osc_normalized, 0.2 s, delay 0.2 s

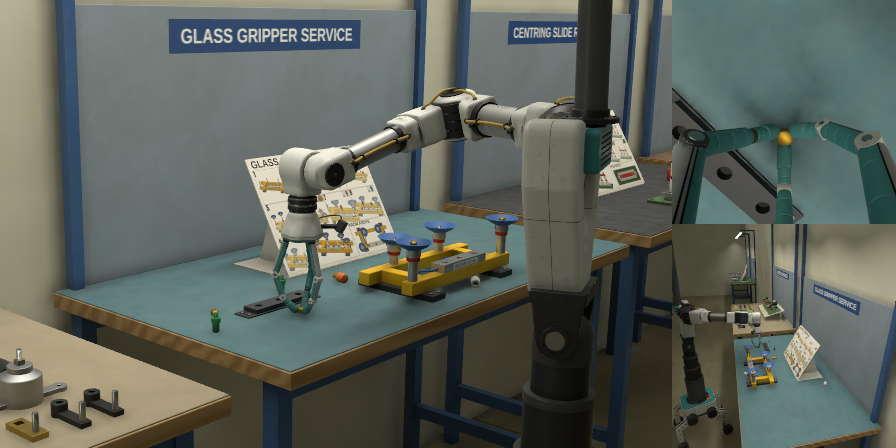R 570 -181 15, 0 0 -100, -4 100 0, 11, tips 0 -11 199, 10 6 200, -11 7 199. Base. Camera -273 1604 618, 39 -90 -21, -92 -40 2

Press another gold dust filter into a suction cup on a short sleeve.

[-0.063, -0.238, 0.103, 0.000, 0.000, 0.000, 1.00, 0.000, 0.000, 0.000, 0.000, 0.000, 0.000, 0.000, 0.000, 0.000, 0.000, 0.000, 0.000]
